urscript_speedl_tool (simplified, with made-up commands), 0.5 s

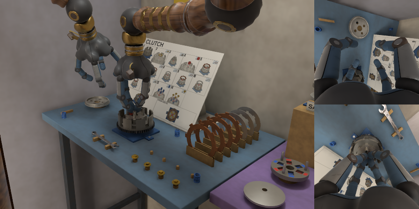R -69 390 975, 1 100 0, -67 1 74, 5, tips 0 -9 180, 17 0 179, 1 15 180, -11 3 181. L -204 327 1139, 14 88 45, -14 -43 89, 77, tips 0 48 179, 48 0 179, 0 -49 179, -49 0 179. Base. Camera 1307, 0 36 93, 100 -1 0

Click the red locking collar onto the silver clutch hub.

right: speedl(in_tool([0.002, -0.001, 0.044, 0.00, 0.00, 0.00]), a=5)
right: rq_move(255)
right: set_thumb([0.000, 0.011, -0.008])
right: set_index([-0.017, -0.001, -0.009])
right: set_middle([-0.001, -0.012, -0.010])
right: set_ring([0.015, -0.002, -0.008])
left: speedl(in_tool([0.000, -0.001, -0.002, 0.00, 0.00, 0.00]), a=5)
left: rq_move(155)
left: set_thumb([0.000, 0.000, 0.000])
left: set_index([0.000, 0.000, 0.000])
left: set_middle([0.000, 0.000, 0.000])
left: set_ring([0.000, 0.000, 0.000])
set_base([0.000, 0.000, 0.000])
